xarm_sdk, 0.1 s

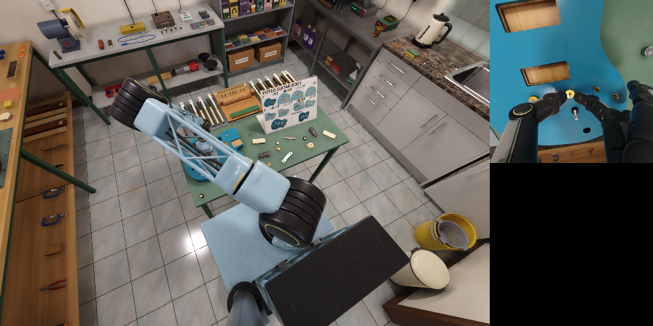R 669 71 70, -7 2 -100, -97 24 7, 11, tips 0 -20 175, 30 105 171, 0 15 177, -30 110 169. Camera -1 172 1119, 43 -23 -87, -48 -88 0
arm.set_servo_cartesian([668.6, 70.6, 69.8, 176.1, 0.2, -103.8])
arm.set_gripper_position(63)
arm.move_thumb(0.0, -20.0, 175.0)
arm.move_index(30.3, 105.3, 170.7)
arm.move_middle(0.0, 14.7, 176.9)
arm.move_ring(-30.3, 110.2, 168.8)

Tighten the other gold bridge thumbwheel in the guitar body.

arm.set_servo_cartesian([667.7, 71.2, 81.9, 176.1, 0.2, -103.8])
arm.set_gripper_position(70)
arm.move_thumb(0.0, -19.6, 175.8)
arm.move_index(30.3, 114.3, 164.7)
arm.move_middle(0.0, 17.2, 177.4)
arm.move_ring(-30.3, 117.2, 163.8)
